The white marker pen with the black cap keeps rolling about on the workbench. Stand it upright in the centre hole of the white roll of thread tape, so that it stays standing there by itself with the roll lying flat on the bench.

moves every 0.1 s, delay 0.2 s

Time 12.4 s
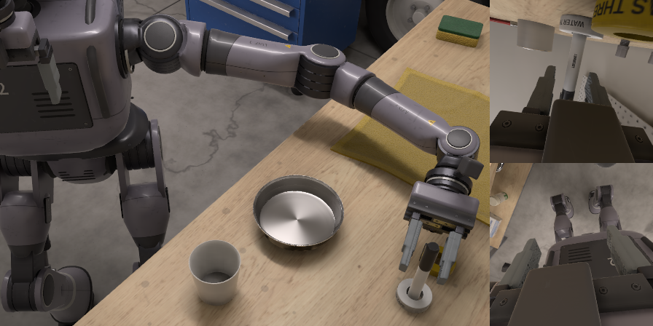C546 R416636409501600500400501493094e345595413 L560675356459527413590501457043e534660458

L507491515
L512485525
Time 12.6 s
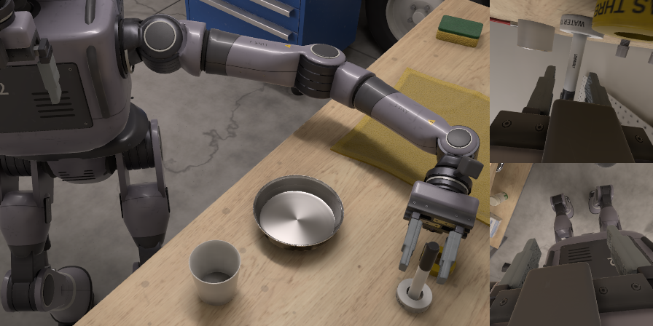C546 R416636408501600500400501493094e345595413 L560674356459527413590501457043e534660458

L515480533
L515479535
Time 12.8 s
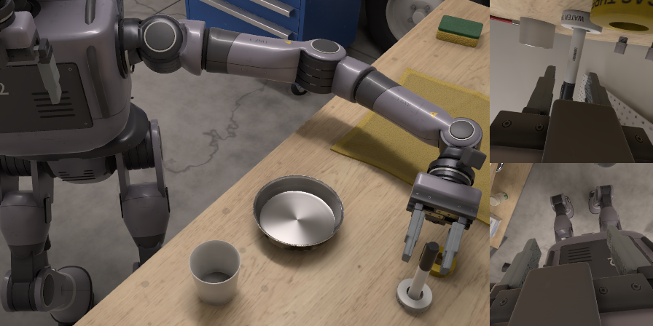C546 R416636408501600500400501493094e345595413 L563671362459527413590501457043e535658461

L513481531500501499500
L510487521
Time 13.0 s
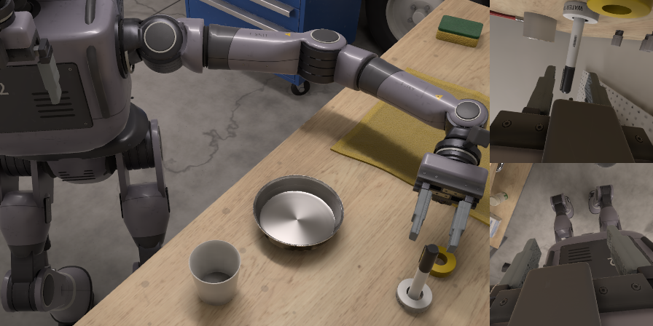C546 R416636408501600500400501493094e345595413 L565668368459527413590501457043e535656464

L507492513
hold
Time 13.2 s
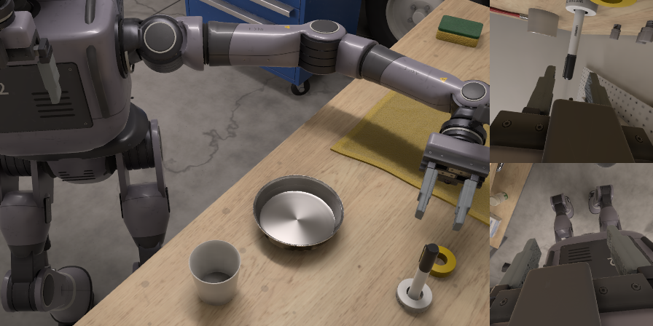C546 R416636409501600500400501493094e345595413 L569664374458527413590500457043e535653468

L500499502
L500500500
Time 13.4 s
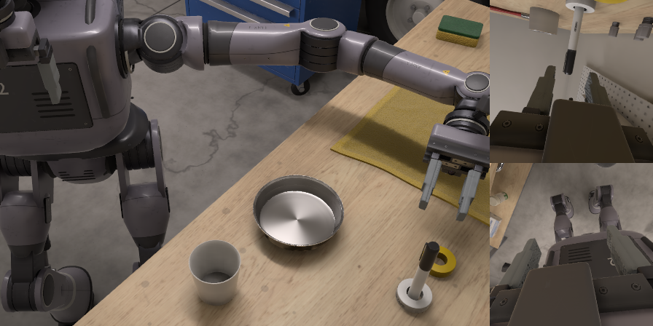C546 R416636409501600500400501493094e345595413 L569663376458527413590500457043e535653468

hold
hold
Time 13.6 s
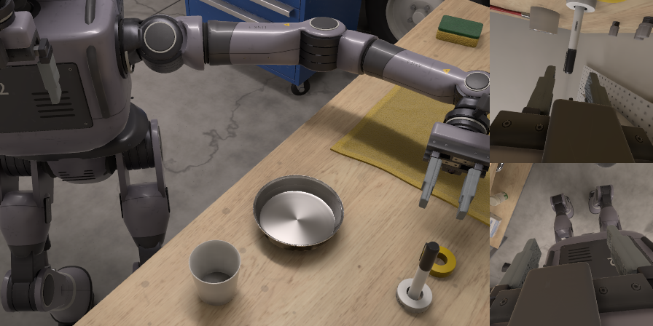C546 R416636409501600500400501493094e345595413 L569663376458527413590500457043e535653468

hold
hold
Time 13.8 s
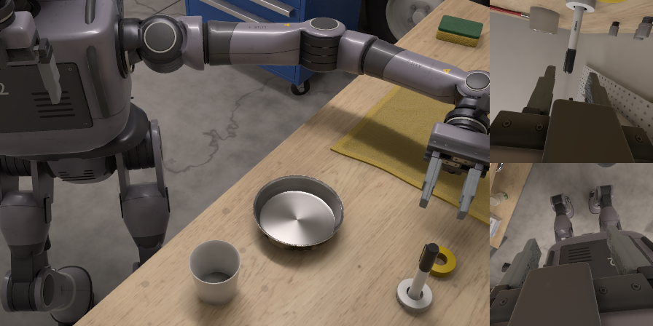C546 R416636409501600500400501493094e345595413 L569663376458527413590500457043e535653468

hold
hold
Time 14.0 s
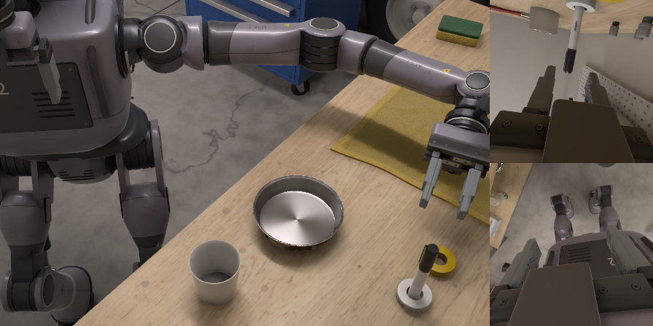C546 R416636409501600500400501493094e345595413 L569663376458527413590500457043e535653468

hold
hold
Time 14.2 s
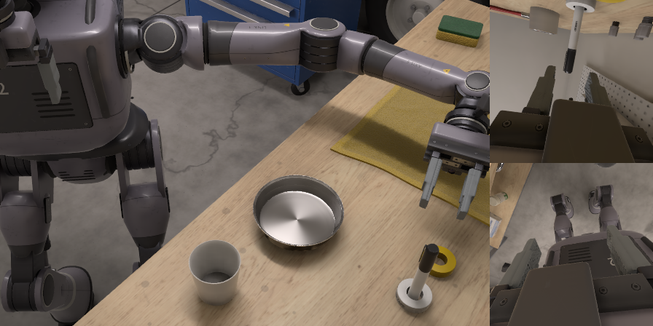C546 R416636409501600500400501493094e345595413 L569663376458527413590500457043e535653468

hold
hold
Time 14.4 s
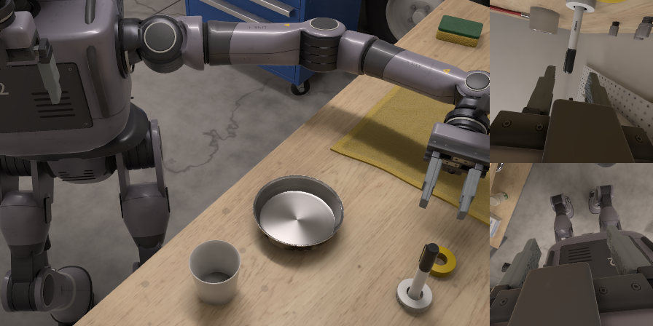C546 R416636409501600500400501493094e345595413 L569663376458527413590500457043e535653468

hold
hold
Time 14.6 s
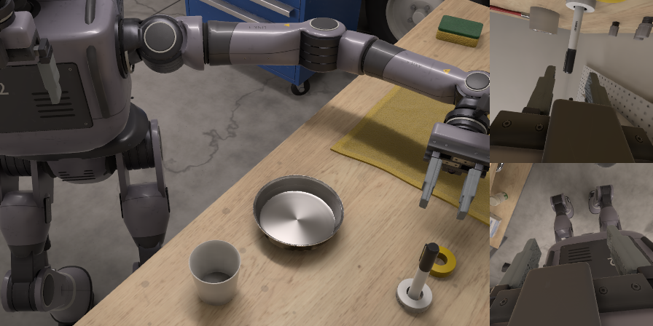C546 R416636409501600500400501493094e345595413 L569663376458527413590500457043e535653468

hold
hold
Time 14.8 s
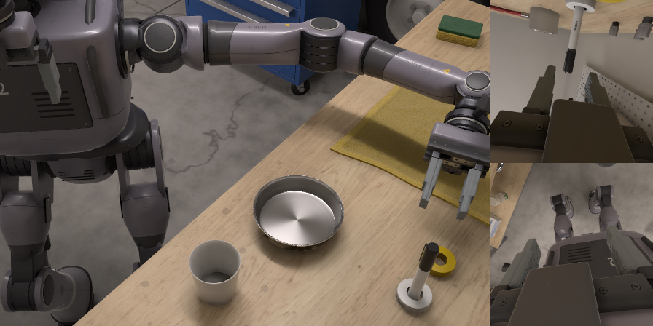C546 R416636409501600500400501493094e345595413 L569663376458527413590500457043e535653468

hold
hold
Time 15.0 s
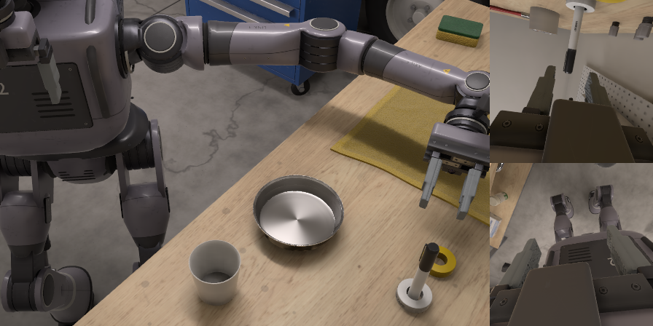C546 R416636409501600500400501493094e345595413 L569663376458527413590500457043e535653468

hold
hold
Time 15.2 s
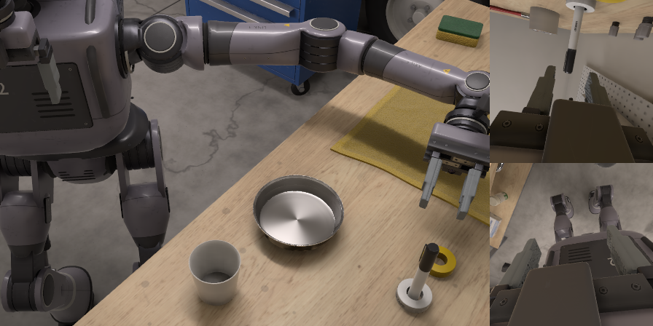C546 R416636409501600500400501493094e345595413 L569663376458527413590500457043e535653468

hold
hold
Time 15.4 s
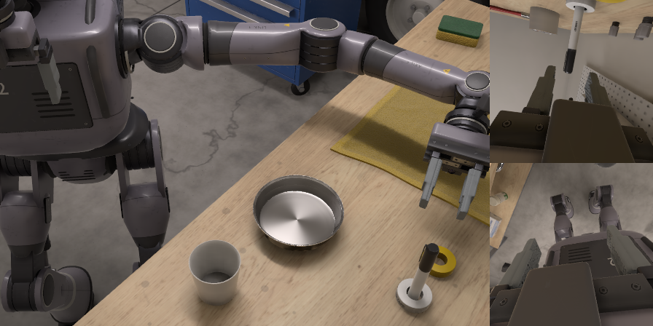C546 R416636409501600500400501493094e345595413 L569663376458527413590500457043e535653468

hold
hold
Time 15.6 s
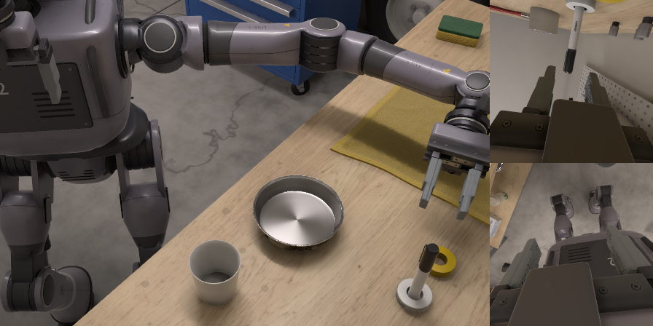C546 R416636409501600500400501493094e345595413 L569663376458527413590500457043e535653468

hold
hold
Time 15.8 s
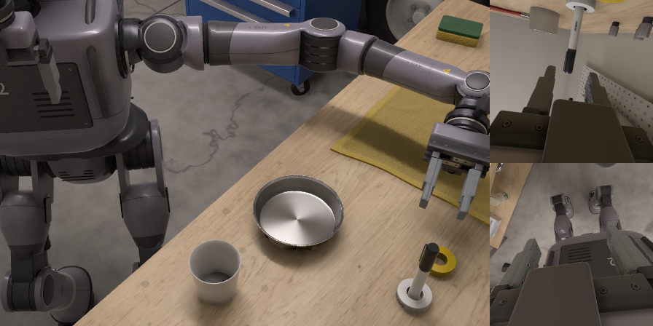C546 R416636409501600500400501493094e345595413 L569663376458527413590500457043e535653468

hold
hold
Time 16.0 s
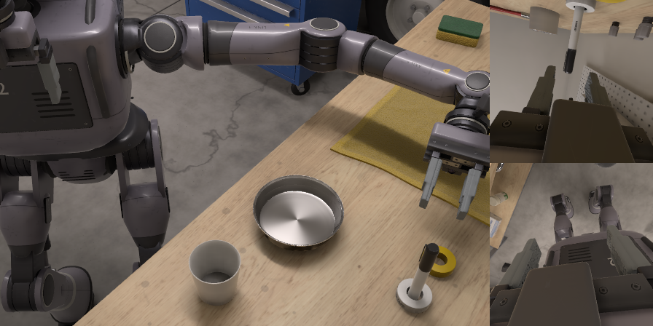C546 R416636409501600500400501493094e345595413 L569663376458527413590500457043e535653468

done
